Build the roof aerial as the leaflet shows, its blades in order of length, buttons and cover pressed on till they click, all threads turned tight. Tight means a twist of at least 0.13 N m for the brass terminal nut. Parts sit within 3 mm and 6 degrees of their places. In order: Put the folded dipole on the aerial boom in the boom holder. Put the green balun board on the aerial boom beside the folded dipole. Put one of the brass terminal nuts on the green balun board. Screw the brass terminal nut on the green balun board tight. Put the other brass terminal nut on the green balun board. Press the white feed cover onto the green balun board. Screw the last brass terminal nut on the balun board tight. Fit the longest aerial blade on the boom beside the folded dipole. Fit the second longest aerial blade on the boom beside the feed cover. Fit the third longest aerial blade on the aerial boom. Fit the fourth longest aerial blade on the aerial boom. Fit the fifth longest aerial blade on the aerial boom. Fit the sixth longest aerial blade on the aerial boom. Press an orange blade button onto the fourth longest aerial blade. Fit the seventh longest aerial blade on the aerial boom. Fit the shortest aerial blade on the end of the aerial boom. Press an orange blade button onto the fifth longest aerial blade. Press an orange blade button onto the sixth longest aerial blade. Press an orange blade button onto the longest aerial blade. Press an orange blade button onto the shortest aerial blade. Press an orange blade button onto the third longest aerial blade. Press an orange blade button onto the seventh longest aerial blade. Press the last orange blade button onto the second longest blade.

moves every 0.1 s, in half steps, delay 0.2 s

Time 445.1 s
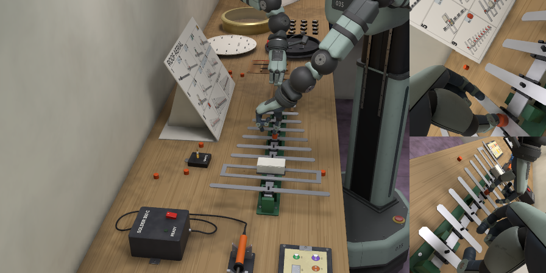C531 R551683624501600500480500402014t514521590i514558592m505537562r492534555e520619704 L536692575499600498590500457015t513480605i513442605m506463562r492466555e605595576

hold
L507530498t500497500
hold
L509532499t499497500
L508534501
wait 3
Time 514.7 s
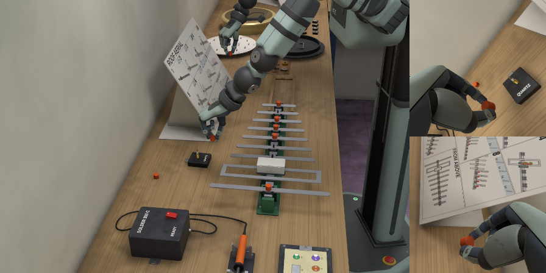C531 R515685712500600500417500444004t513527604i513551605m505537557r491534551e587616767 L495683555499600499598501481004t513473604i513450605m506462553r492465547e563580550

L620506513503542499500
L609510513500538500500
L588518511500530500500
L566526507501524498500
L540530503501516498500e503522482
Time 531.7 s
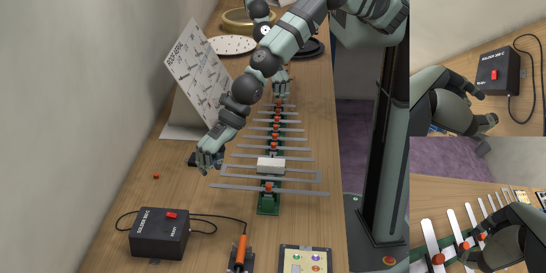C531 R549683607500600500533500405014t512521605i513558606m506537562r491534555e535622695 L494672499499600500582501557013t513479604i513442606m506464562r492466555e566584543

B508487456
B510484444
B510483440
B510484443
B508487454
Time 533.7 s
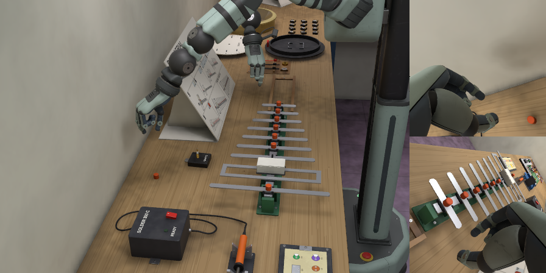C531 R536683640500600500507500400014t512521605i513558606m506537562r491534555e544622729 L454673550499600500594501534014t513479604i513442606m506464562r492466555e536585574

L503572499
L503576499
L504566501
L504556501
L501538503
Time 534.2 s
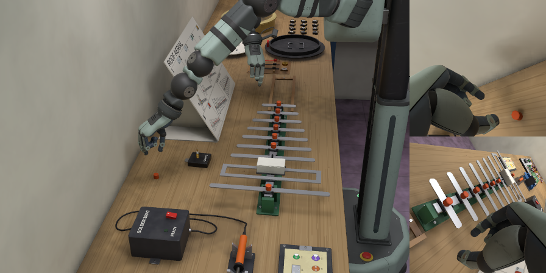C531 R536683640500600500507500400014t512521605i513558606m506537562r491534555e544622729 L454691550499600500594500534016t513481604i513441606m506464562r492466555e531598574

L504524501
L504510501
hold
hold
L503508503
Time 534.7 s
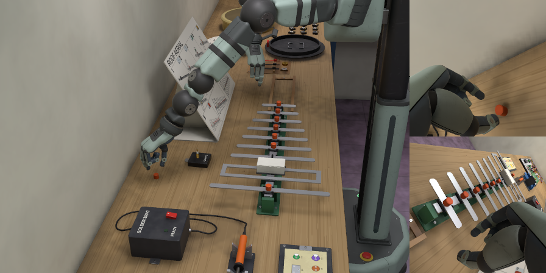C531 R536683640500600500507500400014t512521605i513558606m506537562r491534555e544622729 L454701549499600500594501534016t513481604i513441606m506464562r492466555e529606574

L503520503
L503526503
L503524503
L504518501
L504512501
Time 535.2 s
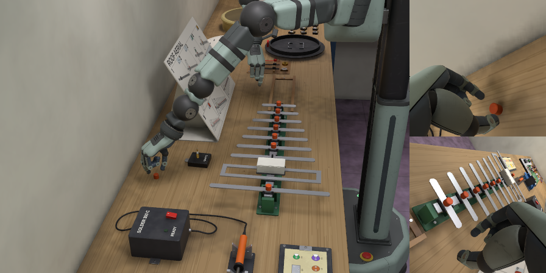C531 R536683640500600500507500400014t512521605i513558606m506537562r491534555e544622729 L454705550499600500594501534016t513481604i513441606m506464562r492466555e529610575

hold
hold
hold
Lt500496500i500504500
Lt500495500i500506500
Lt500495500
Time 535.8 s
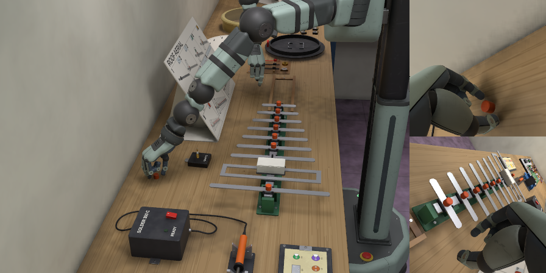C531 R536683640500600500507500400014t512521605i513558606m506537562r491534555e544622729 L454709550499600500594501533016t513481604i513441606m506464562r492466555e529613575

Lt500496500i500506500
Lt500496500i500506500
Lt499496500i500506500
Lt500499500
Lt500496499i501506498
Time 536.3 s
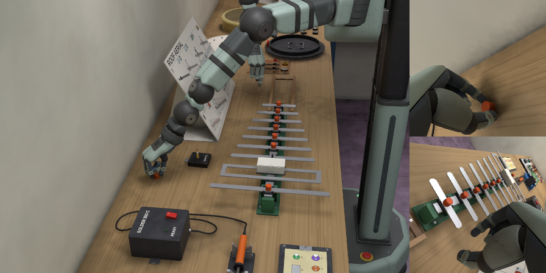C531 R536683640500600500507500400014t512521605i513558606m506537562r491534555e544622729 L454709550499600500594501533006t513475604i513449606m506464562r492466555e529613575

Lt501491497i502510496m500500497r500500497
Li501508497
Lt501489497i501509497
Lm500500497r500500498
Lr500500498
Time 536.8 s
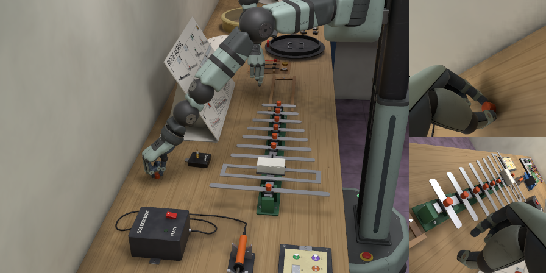C531 R536683640500600500507500400014t512521605i513558606m506537562r491534555e544622729 L454709550499600500594501534004t513474605i513452605m506464560r492466554e529613575

hold
Lt501491498i502510497m500500497r500500498
L502492501
L502484501r500500498
L504470501m500500498r500499498
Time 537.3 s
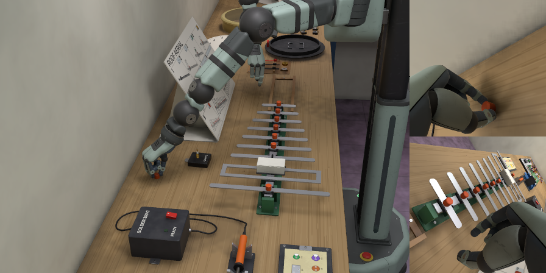C531 R536683640500600500507500400014t512521605i513558606m506537562r491534555e544622729 L454709550499600500594501534004t513473604i513451606m506463557r492466550e529613575

L504454501
L504436501
L507420503500502500500m500499499r500499499
L530416501500508500500
L565426500500514500500
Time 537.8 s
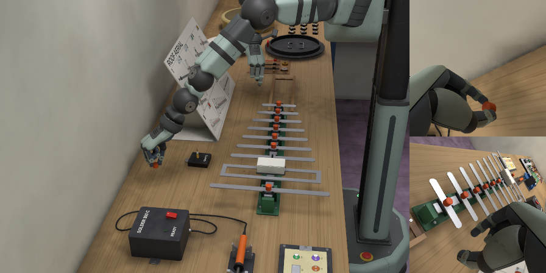C531 R536683640500600500507500400014t512521605i513558606m506537562r491534555e544622729 L454700550499600500594501533004t513474605i514451606m506463553r492465548e530605574

L598446498500520500500
L617472499501522498500
L625490500501522498500
L624496502500522500500
L624498502500522500500
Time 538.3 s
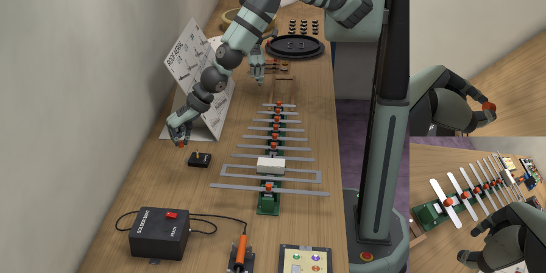C531 R536683640500600500507500400014t512521605i513558606m506537562r491534555e544622729 L476683549499600500598501518004t513474605i514451606m506462553r492464547e542582566

L625498500501522498500
L627500500501522498500
L625500500500520500500e530486488
L617504499500520500500t502490497e508496497
L604506498500518500500e501508492
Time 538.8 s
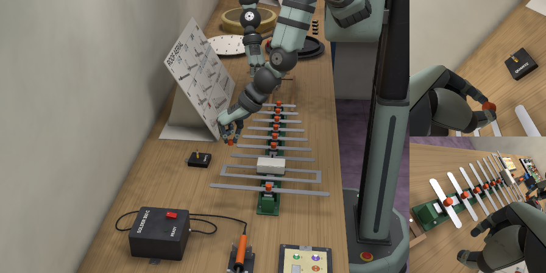C531 R536683640500600500507500400014t512521605i513558606m506537562r491534555e544622729 L510684549499600500600501498004t513474605i514451606m506462553r492464547e558573558

L586514500501516498500
L566524500501514498500
L545528501500510500500
L528526500
L513518501
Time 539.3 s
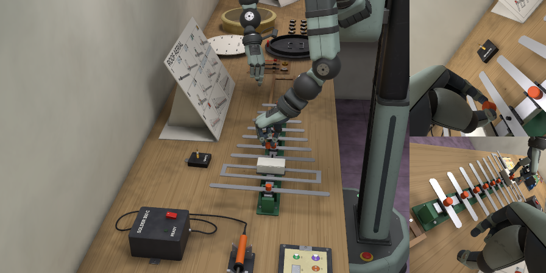C531 R536683640500600500507500400014t512521605i513558606m506537562r491534555e544622729 L532687548500600500599500484004t514473605i514451606m506462553r492464547e561575554

hold
L501500503
hold
hold
hold
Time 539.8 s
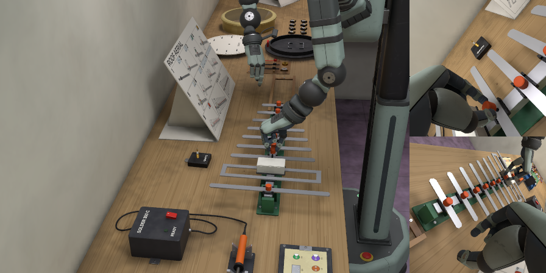C531 R536683640500600500507500400014t512521605i513558606m506537562r491534555e544622729 L535691548500600500598500482004t514473605i514451606m506462553r492464547e562579550

hold
L500498500
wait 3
L504500501
L504502501
L504506501
L504508501
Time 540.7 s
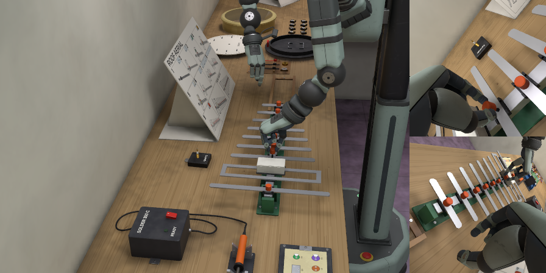C531 R536683640500600500507500400014t512521605i513558606m506537562r491534555e544622729 L535691548500600500598500482004t514473605i514451606m506462553r492464547e562579550

L502508501
L502508501
L504508501
L504508501
hold
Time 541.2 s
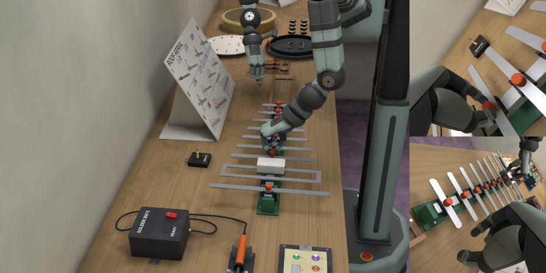C531 R536683640500600500507500400014t512521605i513558606m506537562r491534555e544622729 L535694548500600500598500482004t514473605i514451606m506462553r492464547e562581549

L504502501
hold
hold
Lt501493498i501508497
Lt500498499i500503499
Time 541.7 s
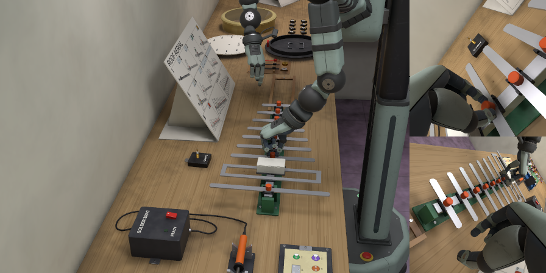C531 R536683640500600500507500400014t512521605i513558606m506537562r491534555e544622729 L535695548499600500598501482004t514473604i514451606m506462553r492464547e562582548

L502498501t500501500i500499500
hold
Lt500501500i500499500
Lt500501500i500499500
Lt500503500i500497500
Lt500506500i500492499m500501502r500501502
Lt499505500i499494499m500500504r500501504
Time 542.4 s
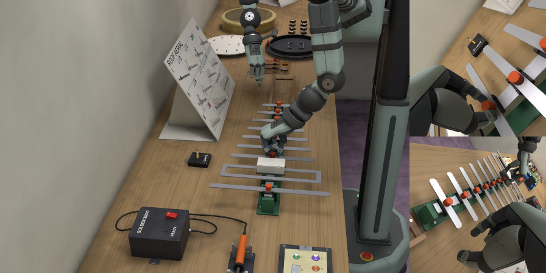C531 R536683640500600500507500400014t512521605i513558606m506537562r491534555e544622729 L535695548500600500598500482007t514475605i514449606m506462553r492464547e562582548

Lt499502500m500500506r500501504
Lm500500505r500501505
L503496503m500500505r500501504
L503494503m500500502r500501504
L502490501m499500502r500500502
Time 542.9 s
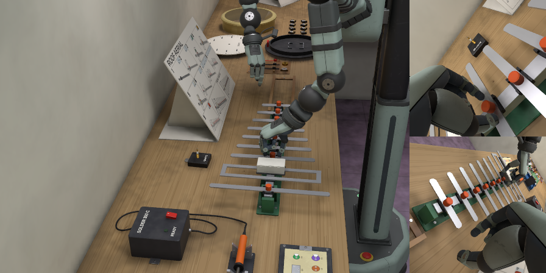C531 R536683640500600500507500400014t512521605i513558606m506537562r491534555e544622729 L535695548500600500598500482015t513480605i513442605m506463558r492466552e562582548

L502486501
L497482503
L492482503m500500501
L485488505
L481496505
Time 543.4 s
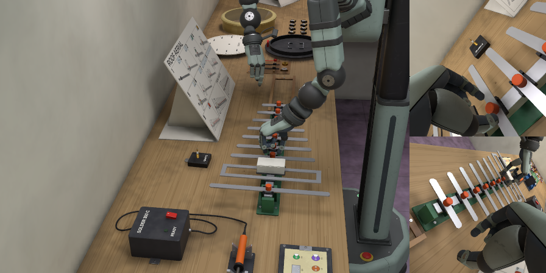C531 R536683640500600500507500400014t512521605i513558606m506537562r491534555e544622729 L535692548500600500598500482015t513480605i513442605m505463561r492466555e562580550

L486502503
L493506502
L500508500
L504508501
L504510501
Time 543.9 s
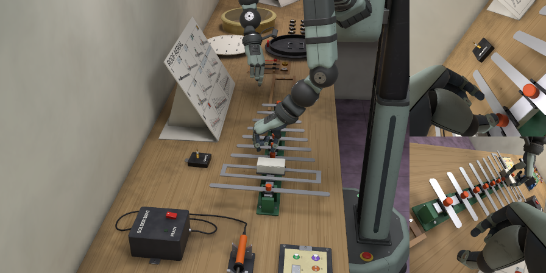C531 R536683640500600500507500400014t512521605i513558606m506537562r491534555e544622729 L531692548500600500598500482014t513479605i513442605m505463562r492466555e560579551

L504514501
L504518500
L504520500
L505524498
L505526498t501499501
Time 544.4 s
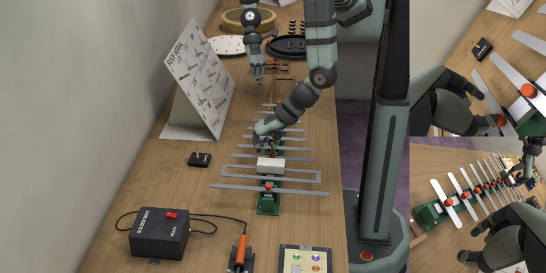C531 R536683640500600500507500400014t512521605i513558606m506537562r491534555e544622729 L531693549500600500598500482014t512479604i513442605m505463562r492466555e560580551

L505528498
hold
hold
L505510498t502503501i500497500
L503492497t502508501i500494500
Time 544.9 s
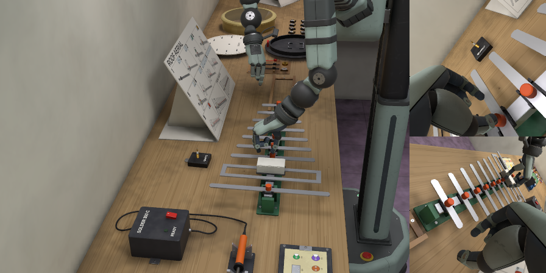C531 R536683640500600499507499400014t512521605i513558606m506537562r491534555e544622729 L531693549500600499598500482014t512479604i513442605m505463562r492466555e560580551

L500468500t502512501i500493500
L503444503
L506436507t500503500
L504442506t499499499
L501456503e489472532
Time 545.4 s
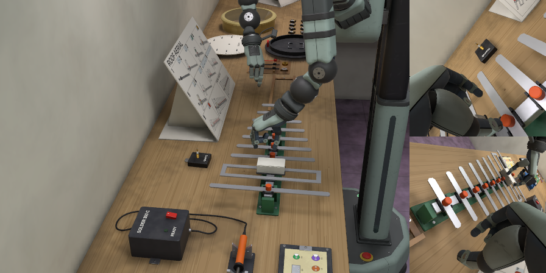C531 R535683639501600500507500400014t512521605i513558606m506537562r491534555e544622729 L530689548500600500598500482025t514487605i513436605m505463562r492466555e560575555

L500470500t499499500e485484528
L500484500
hold
hold
hold
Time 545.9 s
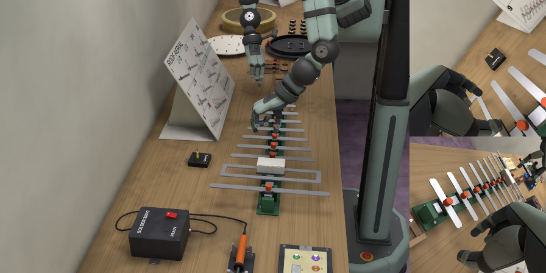C531 R536683640500600500507500400014t512521605i513558606m506537562r491534555e544622729 L531677549500600500598500482026t513487605i513434605m505463562r492466555e559567562

hold
hold
hold
hold
hold
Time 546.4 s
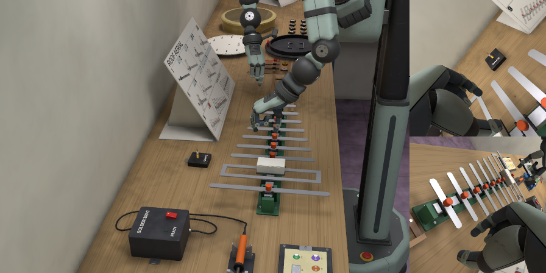C531 R536683640500600500507500400014t512521605i513558606m506537562r491534555e544622729 L531677549500600500598500482026t513487605i513434605m505463562r492466555e559567562

hold
hold
hold
hold
hold
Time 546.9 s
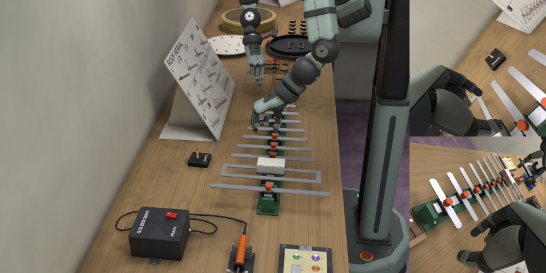C531 R536683640500600500507500400014t512521605i513558606m506537562r491534555e544622729 L531677549500600500598500482026t513487605i513434605m505463562r492466555e559567562

done
